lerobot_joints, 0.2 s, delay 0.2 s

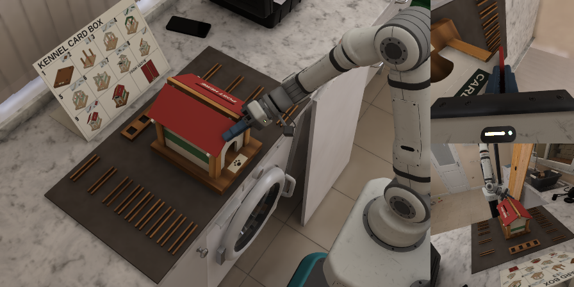R joints 14 19 131 92 55 108, 540 73 220, 49 72 -49, 3 54 84, 8. Torso joints 607. Base. Camera 167 716 1213, 32 -49 -81, -84 -54 0
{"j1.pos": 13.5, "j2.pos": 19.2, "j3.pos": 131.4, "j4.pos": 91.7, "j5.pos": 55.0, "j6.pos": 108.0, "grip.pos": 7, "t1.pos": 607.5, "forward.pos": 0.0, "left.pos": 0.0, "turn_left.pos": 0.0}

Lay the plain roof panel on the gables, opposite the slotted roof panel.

{"j1.pos": 13.4, "j2.pos": 19.2, "j3.pos": 131.5, "j4.pos": 91.9, "j5.pos": 54.9, "j6.pos": 107.9, "grip.pos": 25, "t1.pos": 607.5, "forward.pos": 0.0, "left.pos": 0.0, "turn_left.pos": 0.0}
